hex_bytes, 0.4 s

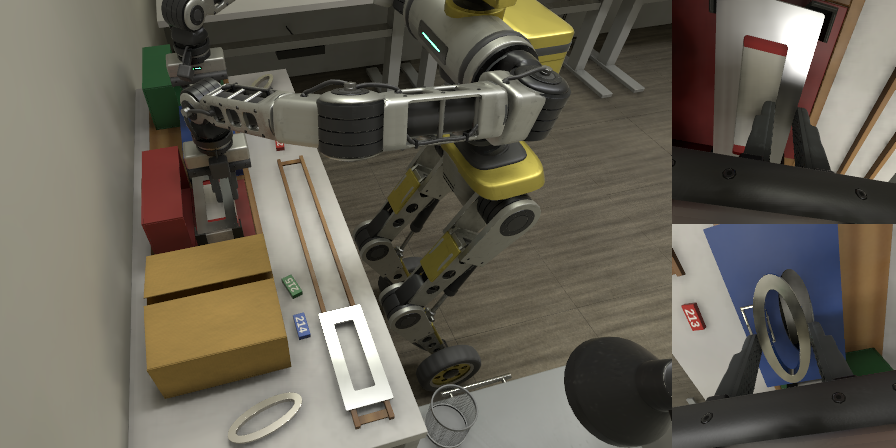R -278 586 879, 0 100 2, -97 1 -26, 47. L -212 643 670, 1 100 0, 96 -1 26, 19. Base. Camera 711, 0 74 68, 100 0 0

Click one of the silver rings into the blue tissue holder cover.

83A89B87D7FF7FD7EAA89800800800800800800FFF800800800
